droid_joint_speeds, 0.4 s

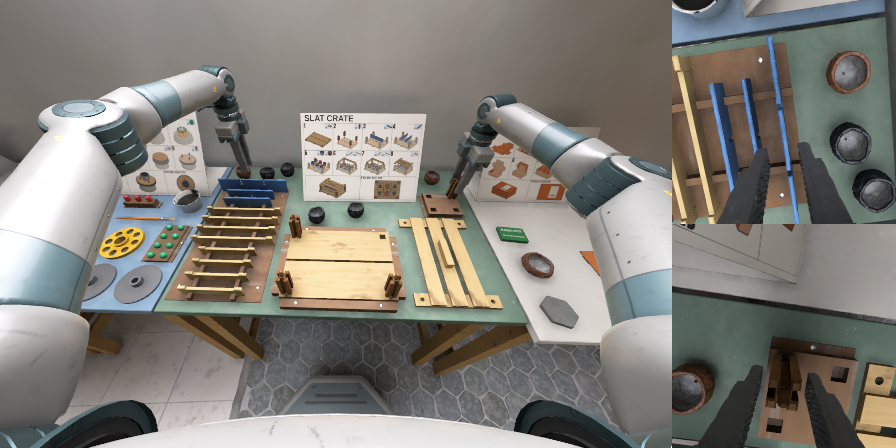R joints 82 39 -78 54 -99 91 -74, 762 -429 72, 0 0 -100, -100 3 0, 44. L joints 94 24 -101 42 -81 87 -74, 810 315 124, 0 0 -100, 100 -3 0, 30. Torso joints 685. Base. Head 0 49. Camera 136 -1 583, 66 0 -75, 0 -100 0

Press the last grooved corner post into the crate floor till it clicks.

[0.00, -0.01, 0.00, -0.01, 0.00, 0.00, 0.00, 1.00, 0.00, 0.00, 0.00, 0.00, 0.00, 0.00, 0.00, 0.77, 0.000, 0.000, 0.000, 0.000, 0.00, 0.00]
